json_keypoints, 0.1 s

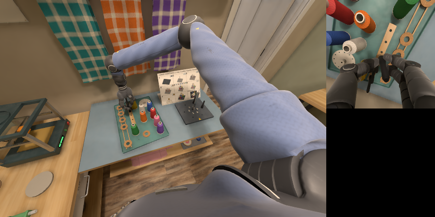R 802 43 135, 0 0 -100, -40 92 0, 5, tips 0 -14 175, 15 16 177, -15 12 177. Base. Camera 134 -28 764, 65 -21 -73, -31 -95 0
{"arm": {"points": [801.3, 43.4, 255.3, 806.7, 31.9, 135.3, 796.5, 55.0, 135.3], "thumb": [0.0, -14.2, 174.9], "index": [15.2, 15.5, 177.3], "middle": [-15.2, 11.5, 176.7]}, "base": [0.0, 0.0, 0.000]}

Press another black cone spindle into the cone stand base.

{"arm": {"points": [793.3, 22.7, 298.9, 796.8, 13.3, 178.9, 788.8, 31.6, 178.9], "thumb": [0.0, 4.3, 166.4], "index": [15.2, -1.5, 170.3], "middle": [-15.2, -1.5, 171.7]}}
